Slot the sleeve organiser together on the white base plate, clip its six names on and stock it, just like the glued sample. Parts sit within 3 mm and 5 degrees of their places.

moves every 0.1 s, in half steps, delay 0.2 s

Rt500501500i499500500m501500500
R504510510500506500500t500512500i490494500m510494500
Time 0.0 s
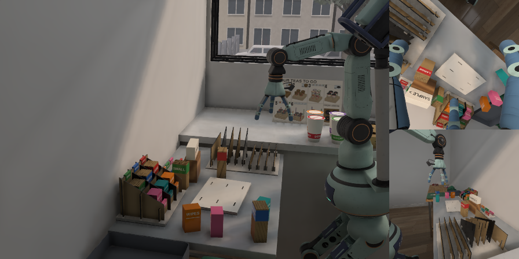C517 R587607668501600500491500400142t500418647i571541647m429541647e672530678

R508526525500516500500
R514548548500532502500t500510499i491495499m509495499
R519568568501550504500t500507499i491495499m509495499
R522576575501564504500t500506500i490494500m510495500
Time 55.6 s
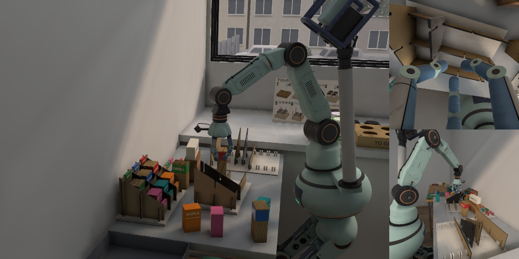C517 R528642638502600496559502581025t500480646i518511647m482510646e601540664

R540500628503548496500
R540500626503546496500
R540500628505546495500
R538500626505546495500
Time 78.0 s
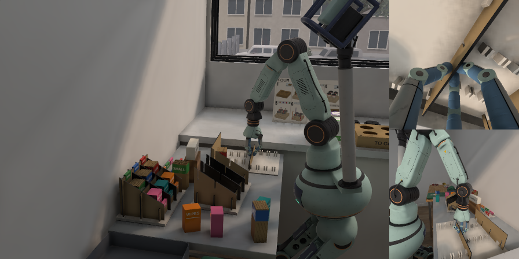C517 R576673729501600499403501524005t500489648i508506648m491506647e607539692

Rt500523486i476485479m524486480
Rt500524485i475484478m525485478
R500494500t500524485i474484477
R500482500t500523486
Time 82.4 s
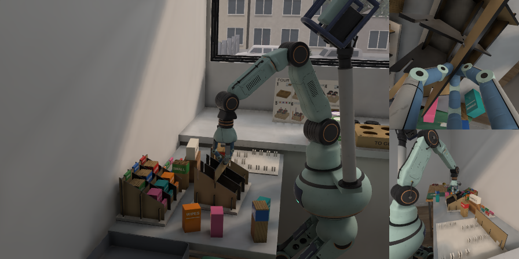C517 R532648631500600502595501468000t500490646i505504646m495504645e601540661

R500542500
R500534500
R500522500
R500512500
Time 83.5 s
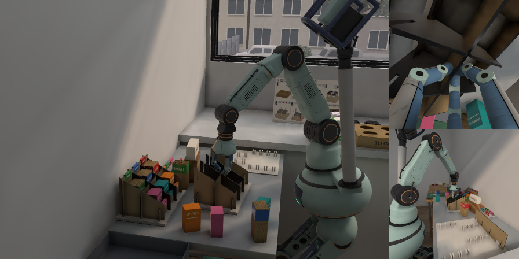C517 R532659631499600502595501468001t500490647i505505646m494505645e595543659

Rt500492500i509503500m493503501
Rt500496500m494502501
R500496500t500497500i506502500m494502501
R502476500i503501500
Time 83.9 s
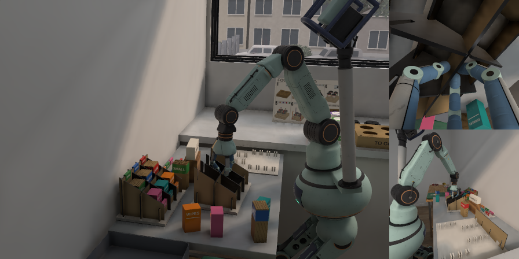C517 R532659631500600502595501468014t500483646i512508646m489508645e595543659

R502450504
R501418520500504500500
R500402544500514500500
R497426575498536500500
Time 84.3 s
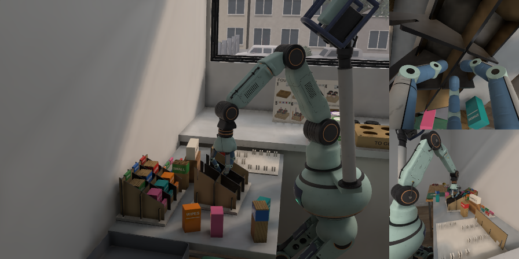C517 R532654631499600502595501468023t500480646i517510646m483510646e598542660

R496464599498558500500
R497494603500568500500
R498506597500572500500
R497510589500572500500
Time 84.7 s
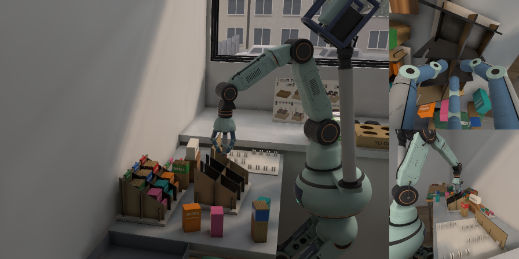C517 R532639646499600501584501446024t500480646i517510646m483510646e607537667

R499510585500570500500
R498510579500570500500
R497508575500570500500
R497508575500570500500
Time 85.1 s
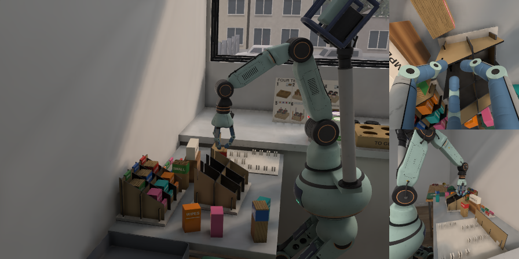C517 R532640664500600500550501413024t500480646i517510646m483510646e608536671

R497508575500570500500
R499508573500570500500
R499508573500570500500
R499508571500568500500
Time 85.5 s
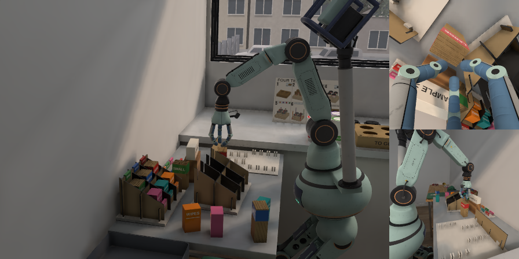C517 R531642680500600500499500400024t500480646i517510646m483510646e607537674

R499508573500570500500
R497508573500570500500
R497508575500570500500
R498508579500572498500
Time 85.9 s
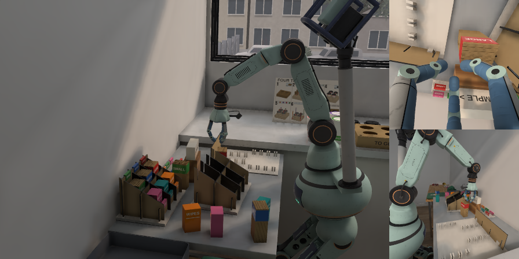C517 R531644698500600499443499418024t500480646i517510646m483510646e604538678

R498508581500570500500
R498510583500568500500
R499508589500570500500
R498510597500570500500
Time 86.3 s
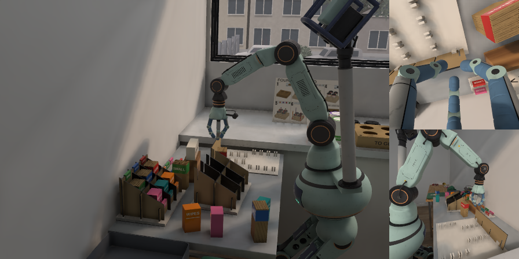C517 R531645712500600499412500452024t500480646i517510646m483510646e600540684

R498514595500564500500
R499526571500548500500
R499534542502534500500
R498524516502518500500
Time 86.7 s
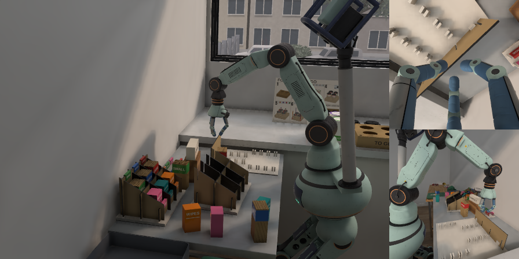C517 R530648732500600499400500501024t500480646i517510646m483510646e595545693

hold
hold
hold
R498512502500498498500
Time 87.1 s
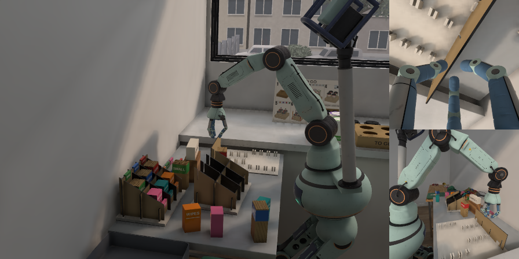C517 R530653740500600499403500523024t500480646i517510646m483510646e592548697

R499522504502498498500
R498532502
R500534500
R500530500
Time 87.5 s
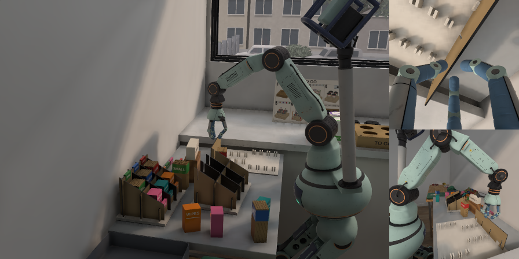C517 R530655741501600499403501522024t500480646i517510646m483510646e591549697

R502520500
R502510500
hold
hold
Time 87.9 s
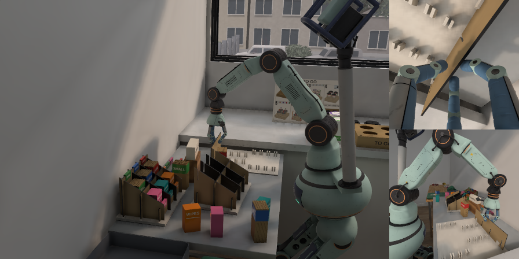C517 R530661741501600500403501522024t500480646i517510646m483510646e589551699

Rt500504500i497498500m504498500
hold
Rt500504500i496498500m504498500
Rt500504500i496498500m504497500
Rt500504500i496498500m504497500
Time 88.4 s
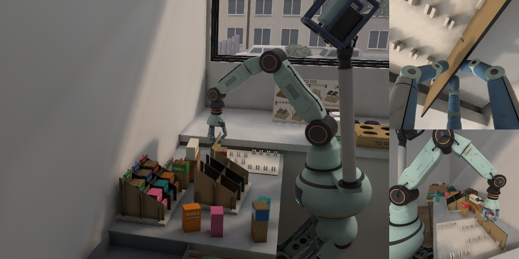C517 R530662741501600500403501522021t500482646i516509646m484509646e589551699

Rt500504500i496498500m504497500
Rt500504500i496498500m504498500
Rt500504500i496498500m505498500
Rt500499500i496497500m500500499
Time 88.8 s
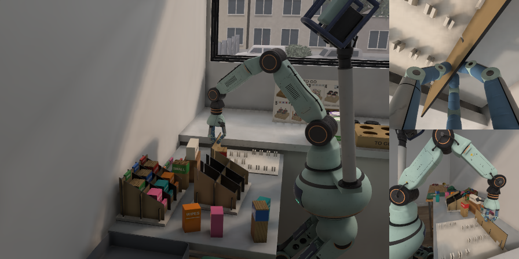C517 R530662741501600500403501522009t500487646i511507646m489506647e589551699

Ri496497500
Ri495496500m498500500
Rt500510496i490494494m511493495
Rt500519490i481488484m521487486
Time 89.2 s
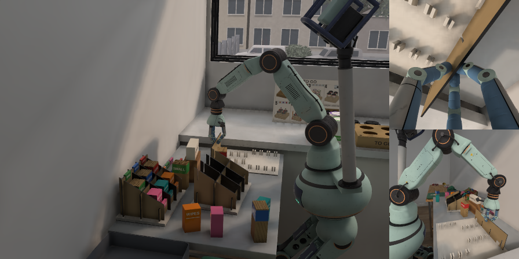C517 R530661741501600500403501522006t500487647i507505647m491506646e589551699

Rt500525485i475484475m528484477
R500498500t500523486i475485477m526485478
R500488500
R500476500
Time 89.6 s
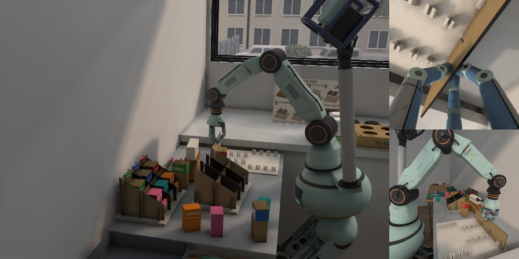C517 R530662741501600500403501522000t500489646i504504646m494504645e589551699

R500462500
R500448498500496500500
R500416500500478500500
R500388498500458500500
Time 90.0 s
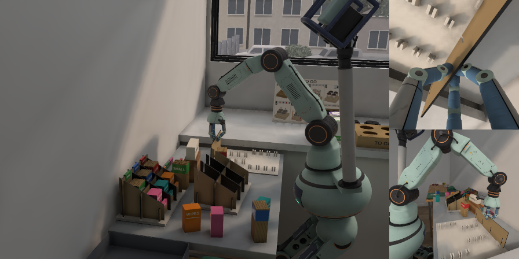C517 R530657741501600500403501522000t500490646i504504646m494504645e591549698

R498382488500444498500
R496388472500436498500
R494404452500432498500
R491424433500430500500
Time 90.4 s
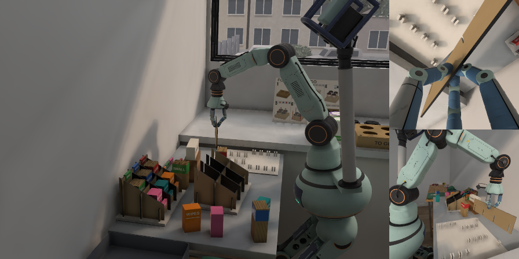C517 R530639740500600500400500501000t500490646i504504646m494504645e597544693

R490450419498432500500
R487468413498432498500
R487482411500432498500
R487492411500432500500
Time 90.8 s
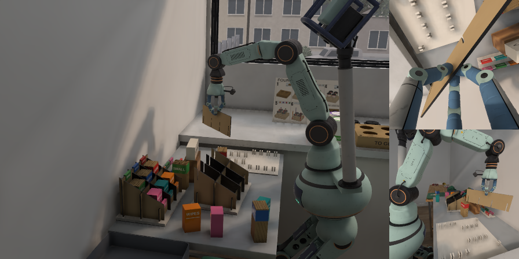C517 R528619726501600500415501447000t500490646i504504646m494504645e603539686

R489494411498432500500
R489494413498432500500
R487492417498434500500
R487492415498434500500
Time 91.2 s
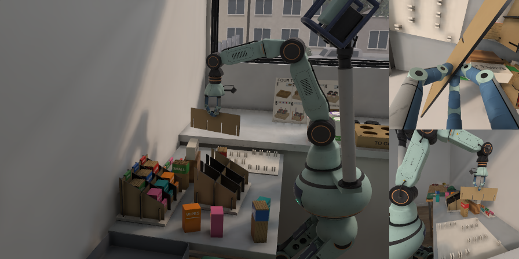C517 R525616707501600500453501412000t500490646i504504646m494504645e606537680

R489494415498434500500
R489494413500432500500
R487494411500432500500
R487492411498434500500
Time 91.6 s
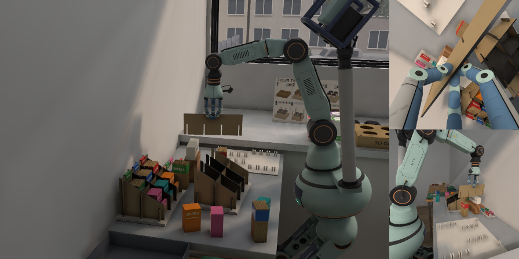C517 R523615691501600500494500400000t500490646i504504646m494504645e607537676

R486492407498432500500
R488494403498432500500
R487492397498432500500
R486494393498434500500
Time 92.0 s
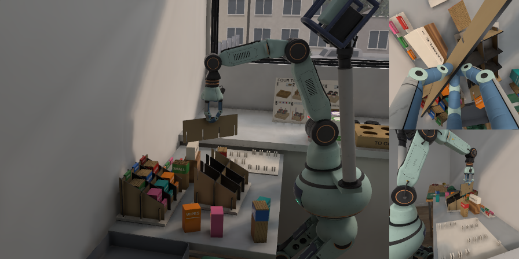C517 R520613669501600501550500413000t500490646i504504646m494504645e605537672

R484506389498436500500
R485520395498442500500
R489534431500458500500
R496540470500474500500
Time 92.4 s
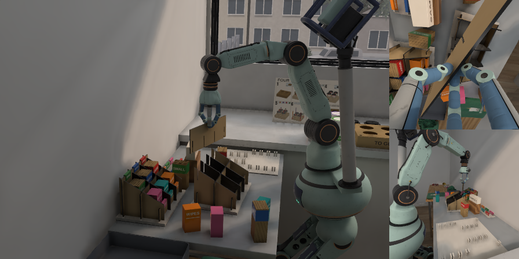C517 R517613646501600501585499448000t500490646i504504646m494504645e600540666

R499526494498488500500
R502510500
hold
hold
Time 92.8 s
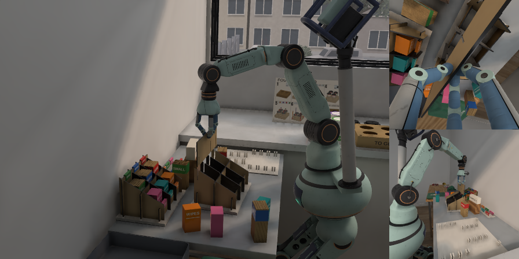C517 R515620636501600501595499469000t500490646i504504646m494504645e596542662

R498506502
R498514502500500502500
R500532502
R500546500500500502500
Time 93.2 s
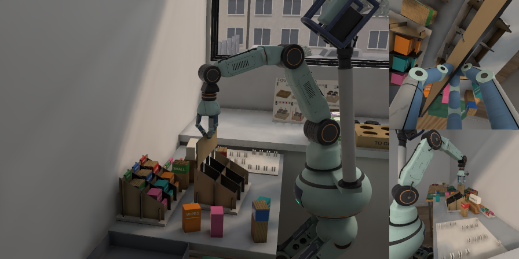C517 R516620636501600500595499469000t500490646i504504646m494504645e596542662

R500554500
R500556500498500502500
R502558502
R502556502
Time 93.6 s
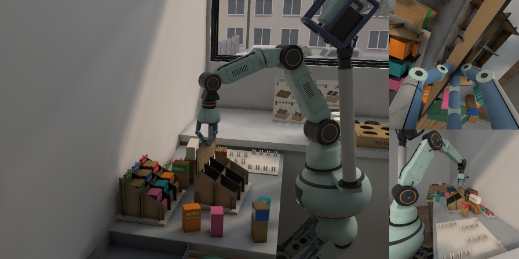C517 R515630636500600501595500469000t500490646i504504646m494504645e595543662

R500554500
R500548498
R500534500
R500522500
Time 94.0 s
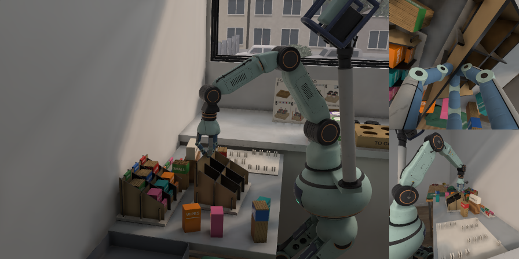C517 R516642636499600500595501469000t500490646i504504646m494504645e592545661

hold
R500502500
hold
hold
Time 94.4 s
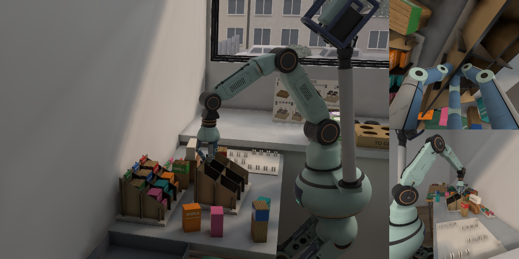C517 R516647636499600500595501469000t500490646i505504646m494504645e590546661

Rt500511494i487491490m514492491
Rt500499500i499500500m501500500
R500500500t500498500i502501500m498501500
Rt500496500i503502500m497502500
Rt500493500i508504500m494503500
Rt500493500i508503500m494503500
Rt500497500i507502500m494502501
hold
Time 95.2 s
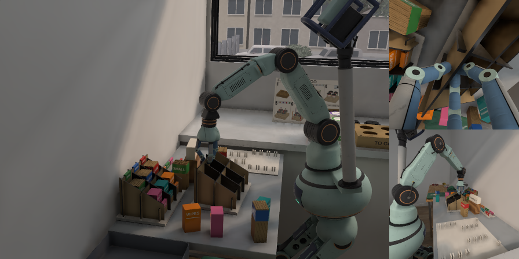C517 R516647636499600500595501469006t500486646i507506646m492506645e591546661

R500490500t500496501i506503501m494503501
R500468500
R495438507502498500500t500497500m496502500
R482408520504498499500
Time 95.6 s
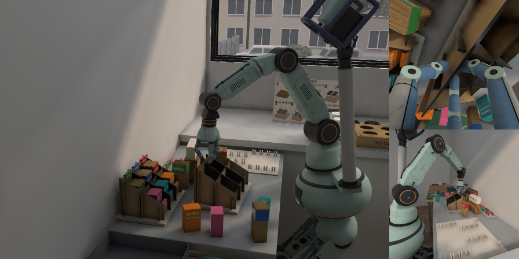C517 R516647636499600500595501469019t500482646i515509646m485509646e591546661

R461412543504498498500
R433446573506498497500
R415490593506496497500
R408512600508496497500
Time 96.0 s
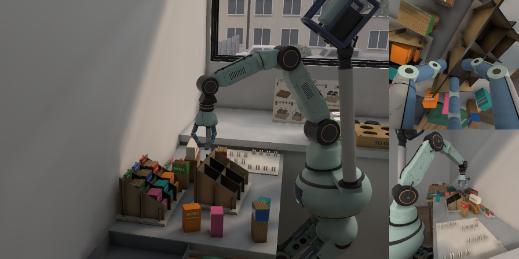C517 R511630641499600502595501470028t500478646i519511647m481511646e593544663

R410526600508496499500
R413542596508496499500
R422566586508496499500
R440598566508498499500
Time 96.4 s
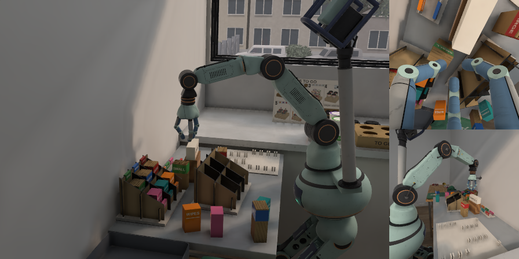C517 R493630662502600506596500473028t500478646i519511647m481511646e578555667

R461618543508498499500
R480628521508496499500
R493616507
R498588500
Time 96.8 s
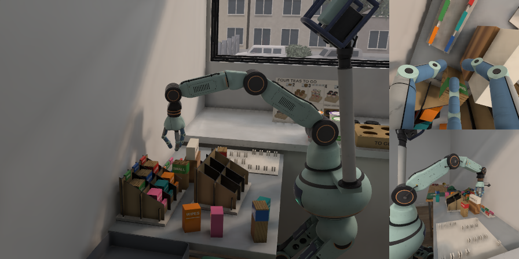C517 R480649677504599511597499475028t500478646i519511647m481511646e563572671

R502554500502500502500
R502522498
hold
R500500500
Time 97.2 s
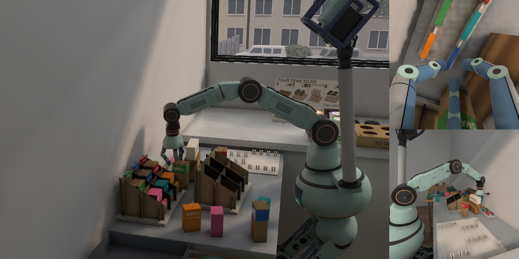C517 R479668678504599514597500476028t500478646i519511647m481511646e559579671

hold
R499504504
R499514510
R500528514500498500500
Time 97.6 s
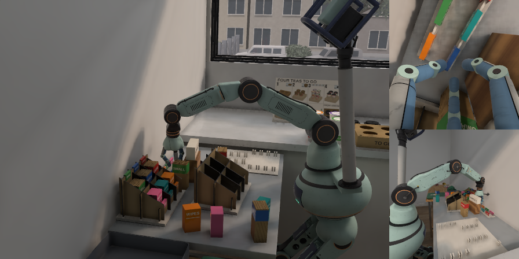C517 R479669677503599514597500476028t500478646i519511647m481511646e559579671

R499538510
R498534502
R500518498
hold
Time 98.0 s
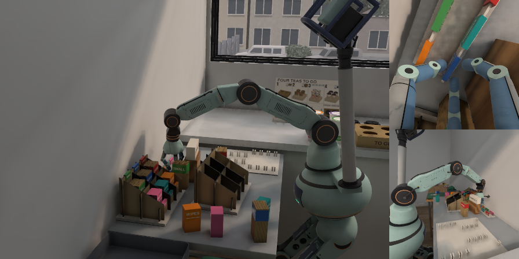C517 R479676680503599514597500477028t500478646i519511647m481511646e558581672

R500500500
hold
Rt500504500i495497499m504498500
hold
Rt500504500m504498500
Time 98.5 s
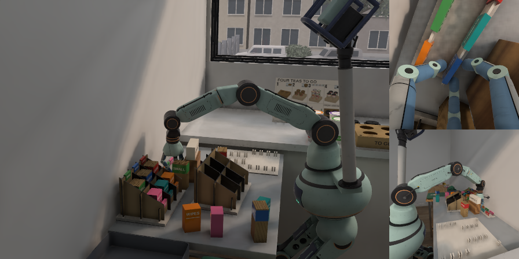C517 R479677680503599514597500477028t500478646i519511647m481511646e558582672

Rt500504500i496498500m504497500
Rt500504500i497498500m504497500
Rt500504500i496498500m504497500
Rt500499500i496497500m504497500
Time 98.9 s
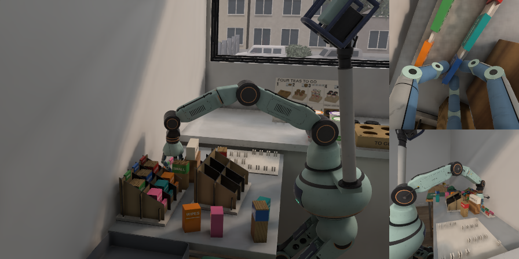C517 R479677680503599514597500477018t500483646i514508646m485509647e558582672

Rt500499500i496497500m500500499
Ri496497500m499500500
Ri495497500
Ri495496499
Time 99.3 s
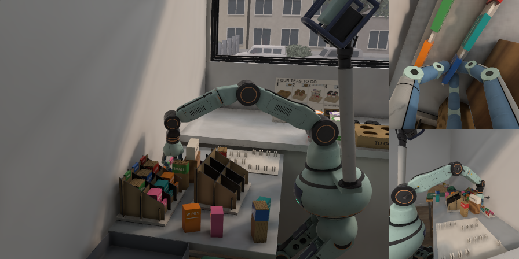C517 R479677680503599514597500477012t500483647i511507647m489507647e558582672

Ri494496499
Rt500509496i490493493m511494494
Rt500518491i481487484m521488486
Rt500524486i475483476m527485479
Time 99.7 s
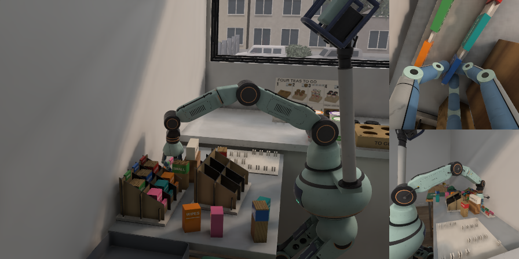C517 R479677680503599514597500477011t500483647i507506648m487507647e558582672

Ri477484479m524486481
R500488500i477484479
R500464500
R500434500
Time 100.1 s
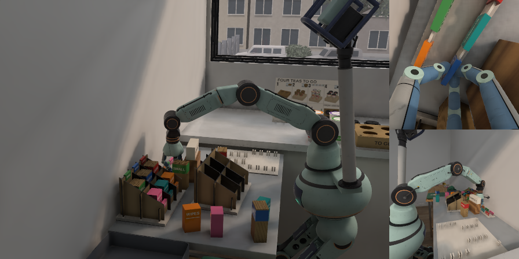C517 R479677680503599514597500477003t500485646i503505645m493505644e558582672

R500404500500502500500
R504384498500504500500
R507372493
R519376477500504498500
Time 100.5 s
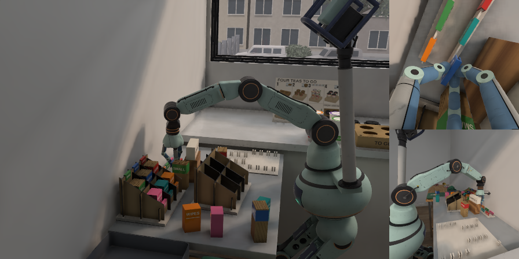C517 R479664680503599514597500477003t500485646i503505645m493505644e560577672

R540394453500504498500
R562418430500504498500
R575456412500504498500
R582482401500506498500
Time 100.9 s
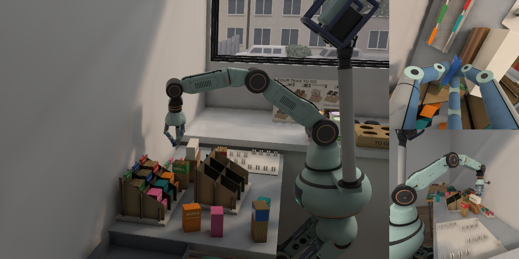C517 R483638674503599514597500474003t500485646i503505645m493505644e568566669

R586496398
R586500398498504498500
R584502401498504498500
R570510417
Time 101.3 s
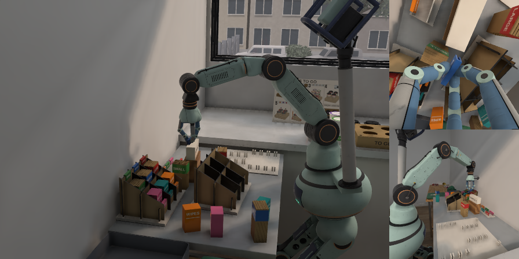C517 R498632657504599514596500471003t500485646i503505645m493505644e582552662

R542526450
R519530477
R505518491498502498500
hold
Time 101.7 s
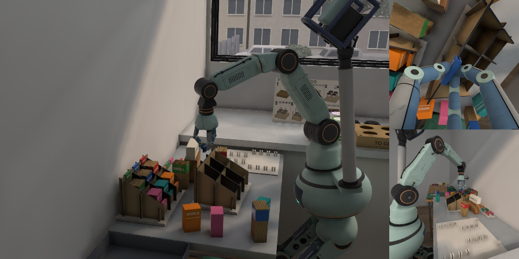C517 R515634637504599514595500469003t500485646i503505645m493505644e590547658

hold
hold
R502508504502496504500
R502516504503492506500
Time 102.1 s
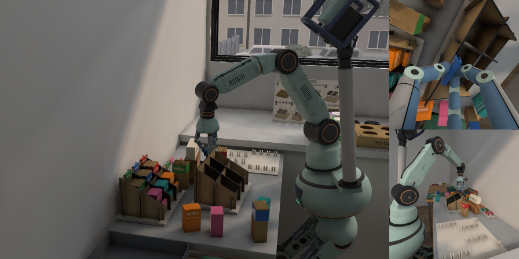C517 R516636636505599513595499469003t500485646i503505645m493505644e590547658

R502528502
R500538502500498502500
R500534502
R500524500
